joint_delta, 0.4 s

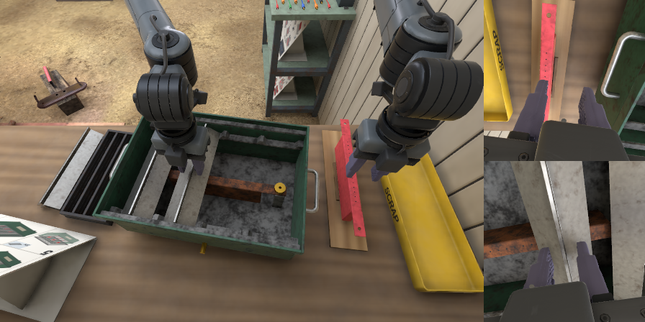R joints -14 8 -31 104 26 -88 11, 300 -118 168, 0 0 -100, -9 -100 0, 30. L joints -21 1 -2 116 -1 -95 -2, 308 236 218, 0 0 -100, -8 -100 0, 38. Torso joints 763. Base. Camera 558 24 640, -51 -6 -86, -9 100 -1

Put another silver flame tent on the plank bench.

R500498502496499504499471
